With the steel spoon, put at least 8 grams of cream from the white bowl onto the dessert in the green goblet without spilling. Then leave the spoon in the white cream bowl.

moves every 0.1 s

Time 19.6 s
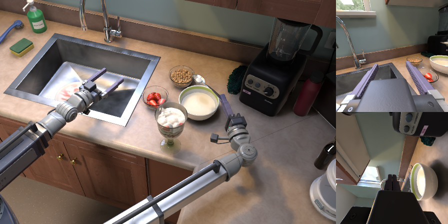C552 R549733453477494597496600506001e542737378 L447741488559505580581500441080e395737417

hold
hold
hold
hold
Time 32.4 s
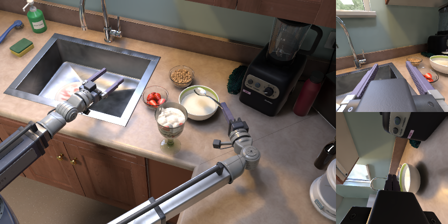C552 R551742450476508597506600493001e545737377 L447741488559505580581500441080e395737417

R496534504486501489500
R496529503488500491500
R498521502491500493500
R498512502494500496500
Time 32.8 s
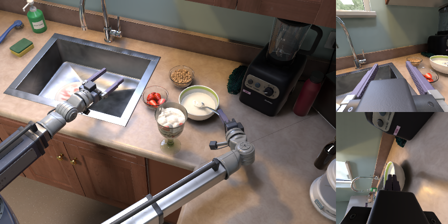C552 R550756452480530593521594474001e542737380 L447741488559505580581500441080e395737417

R498506501
R499500500
R498494501502500501500
R497489502504500503500
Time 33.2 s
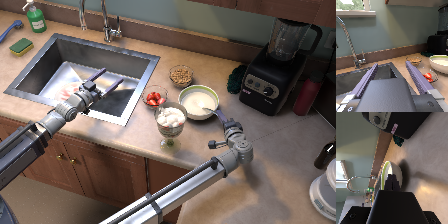C552 R550757453480532593522594472001e541737381 L447741488559505580581500441080e395737417

R496484503506500505500
R497481502508500506500
R499479501508500506500
R500479499508500506500
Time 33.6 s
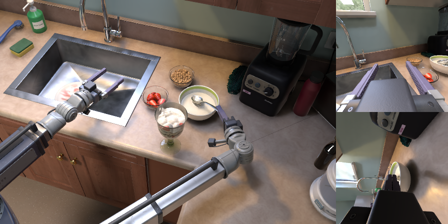C552 R549752454479523595516597480001e541737381 L447741488559505580581500441080e395737417

R500479499509500506500
R501478498509500506500
R501478497508500506500
R501479497508500506500
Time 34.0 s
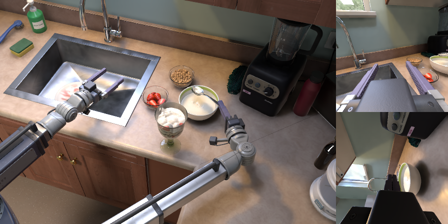C552 R549744454477510597507599491001e542737379 L447741488559505580581500441080e395737417

R501480498508500506500
R501481498507500505500
R500484498506500504500
R500487499505500504500
